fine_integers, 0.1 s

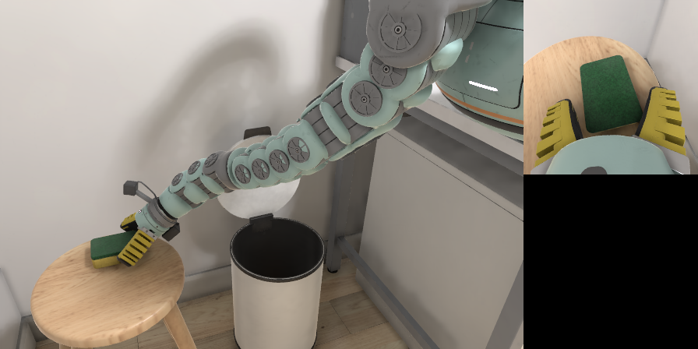R 621 -345 474, 78 -10 -62, -13 -99 0, 77. Camera 586 389 1038, -30 -81 -50, -94 35 0
62105,-34464,47414,27750,-1785,13482,7687

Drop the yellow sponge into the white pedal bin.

62050,-34499,47346,27736,-1797,13412,7599
